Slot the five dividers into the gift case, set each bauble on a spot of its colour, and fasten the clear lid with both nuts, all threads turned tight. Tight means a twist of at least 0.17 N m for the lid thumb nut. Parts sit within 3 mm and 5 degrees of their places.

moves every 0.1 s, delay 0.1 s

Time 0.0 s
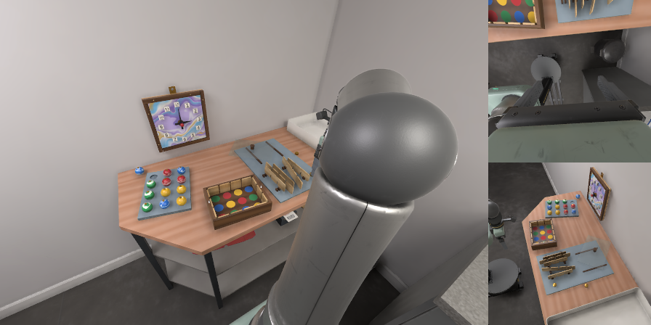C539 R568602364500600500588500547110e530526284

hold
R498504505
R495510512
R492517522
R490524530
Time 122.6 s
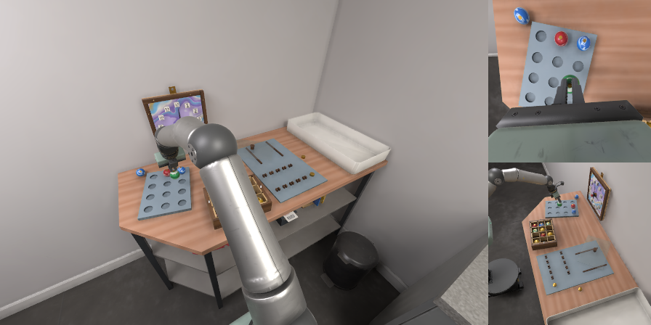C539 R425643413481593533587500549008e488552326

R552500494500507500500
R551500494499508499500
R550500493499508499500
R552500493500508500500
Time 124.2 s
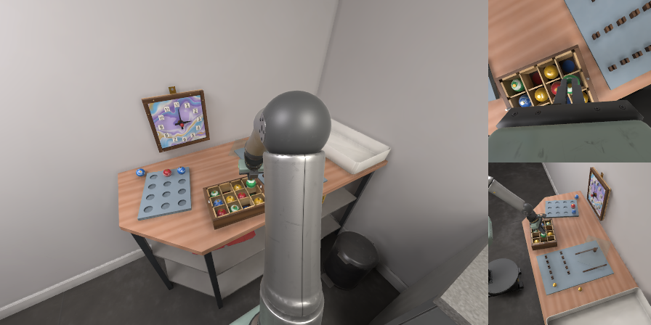C539 R510646402497593537600501507008e518534310

hold
hold
hold
R500508500
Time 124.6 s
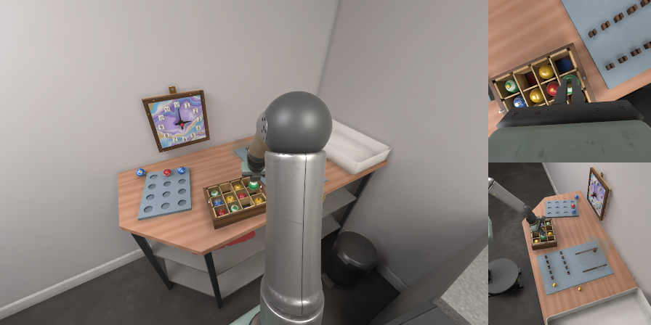C539 R511647401497593538600501507008e518534311

R500517500
R500524500
R500527500
R500523500
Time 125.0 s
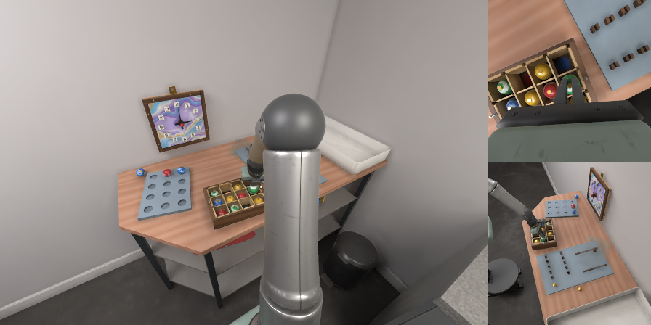C539 R511657401497593537600500507008e518538317

R500516500
R500508500
R500502500500500500511
hold
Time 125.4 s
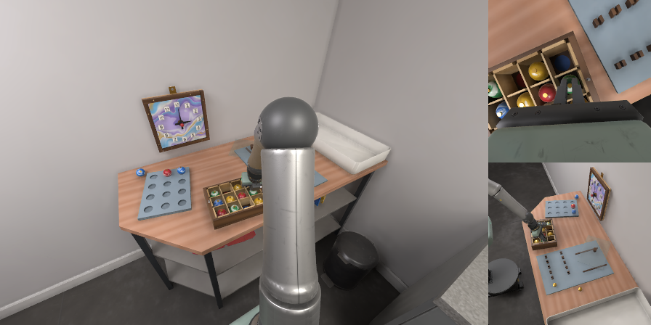C539 R511662401497593537600500507019e518539319

hold
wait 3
R499492500
R497485502500499500500
R487483506500498500500
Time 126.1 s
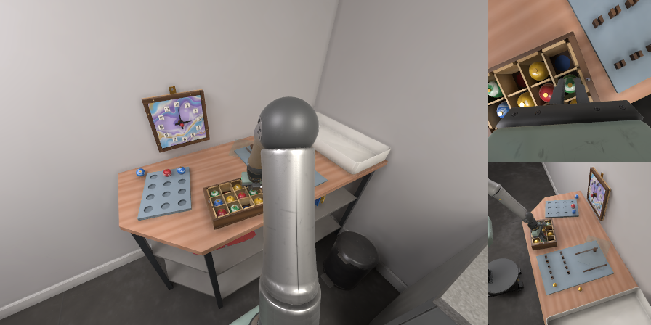C539 R510659401497593538600500507019e518538317

R475486512500497500500
R462490517500495500500
R454494520501493500500
R451498522501493500500
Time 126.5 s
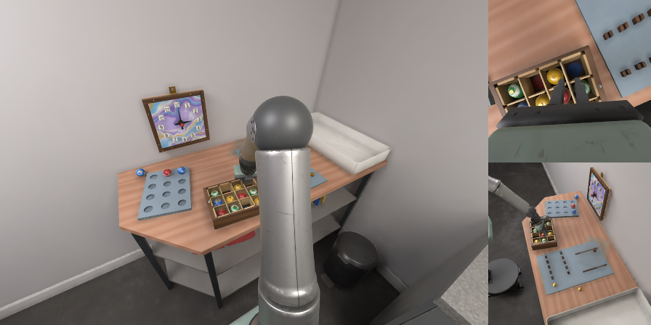C539 R498654407495593537599500513019e512540319

R450499522501493500500
R451500522501493500500
R451500521501493500500
R451500522501493501500
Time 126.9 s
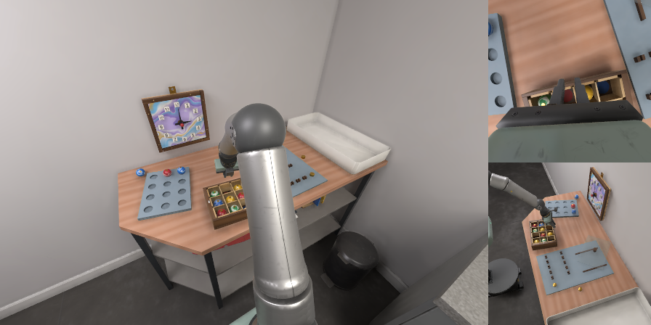C539 R473653418490592538597500525019e502546326

R451500522501493501500
R451500522501493500500
R450499522501493500500
R451500522501493501500
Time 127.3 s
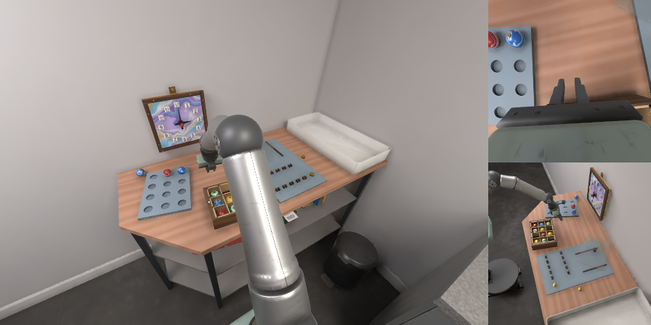C539 R454653427487592537594500534019e493556334

R451500522501493501500
R451500522501493501500
R451501521502494501500
R453502521502494500500
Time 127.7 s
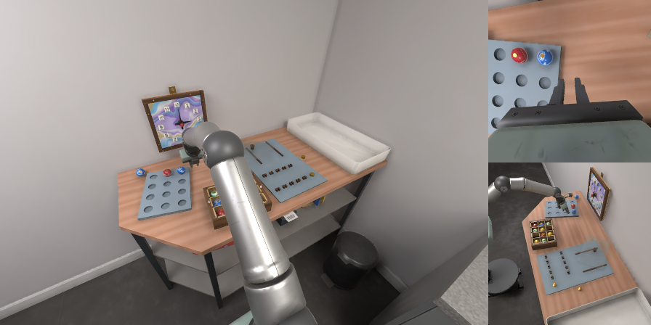C539 R430653438481591537589500545019e484572342

R456503519501494500500
R468506515501495501500
R481507510501497501500
R491508505
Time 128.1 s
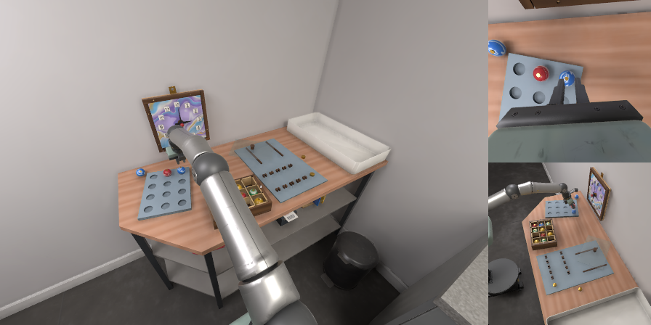C539 R415656444479591536586500551019e475591347

R497509502
R500505501
hold
hold
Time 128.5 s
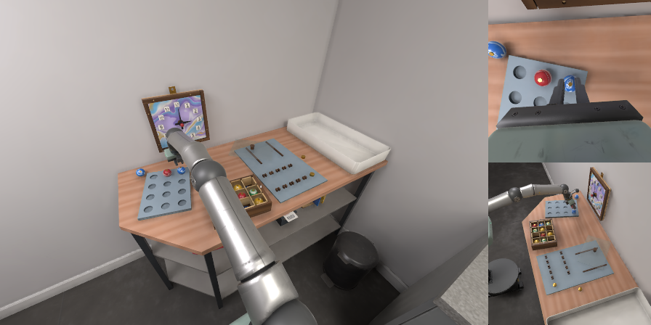C539 R414659445478591536586500551019e475593347

hold
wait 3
R500505501
R500510501
R500512501
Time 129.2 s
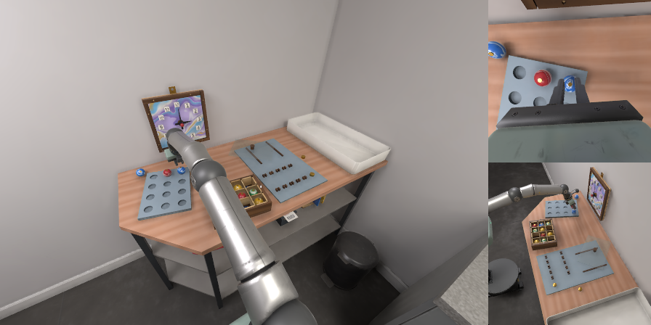C539 R414661445478591536586500551019e475594348

R500510500
R500506500
hold
hold
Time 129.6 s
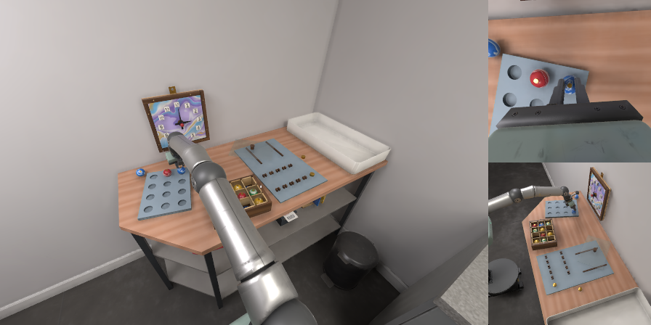C539 R414663445478591536586500551019e474596348

R500500500500500500488
hold
hold
hold
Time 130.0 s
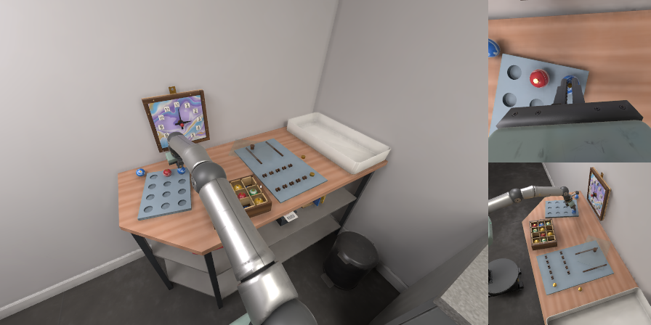C539 R414663445478591536586500551009e474596348

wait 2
R500490500
R501478500
R506467498500501500500
R514464495500502500500
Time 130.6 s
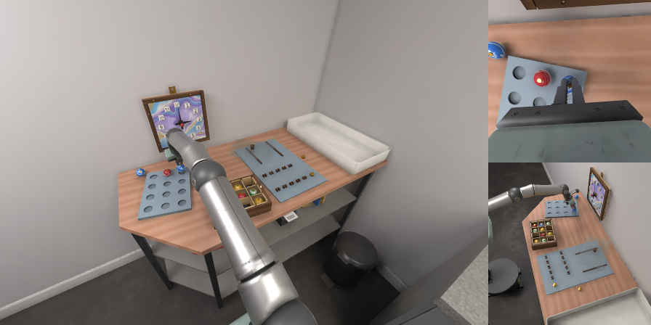C539 R416655445479591536586500551009e476591347

R526466491500503500500
R537474488500505500500
R544485486500506500500e529452485
R548493484499507500500
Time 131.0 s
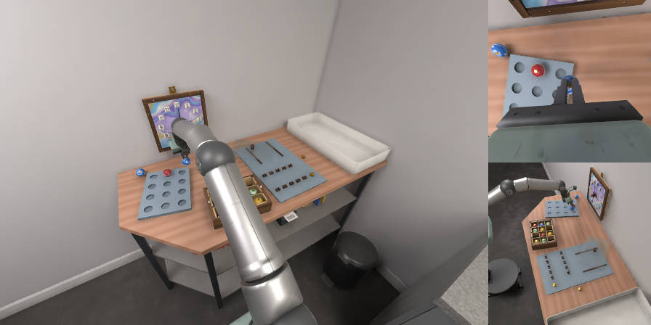C539 R433643439481590538590500543009e485569341

R550497483499507500500
R549499483500507500500
R550500483500507500500
R550501484499507499500
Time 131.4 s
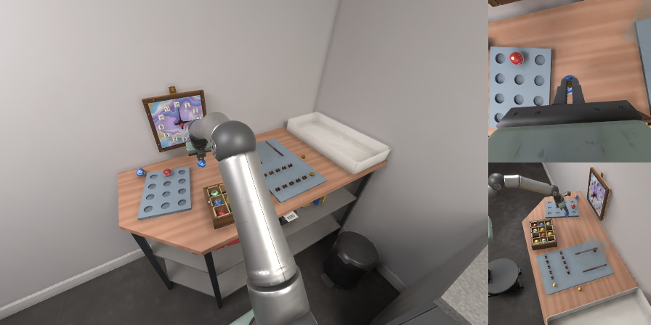C539 R455642431485590540594500533009e496554333

R550500484499507499500
R550500483500507500500
R551500483500507500500
R550500484500507500500
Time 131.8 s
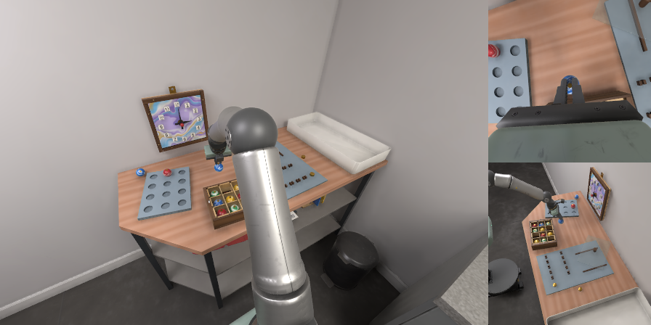C539 R478643424490590542597500523009e505545326

R549501484499506500500
R550501483499506500500
R548504484500507500500
R542507486500506499500
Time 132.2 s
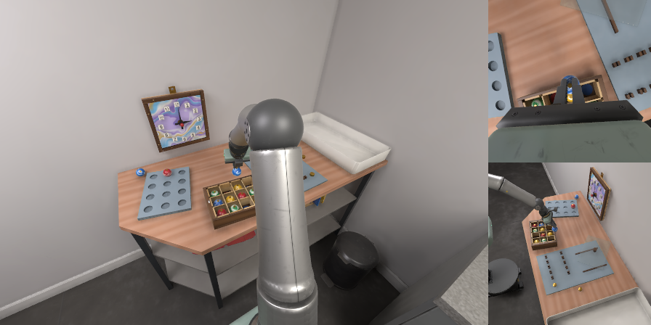C539 R499644417494590542599501513009e514539319

R530510490500504499500
R518510494500503500500
R507506498
R502502500
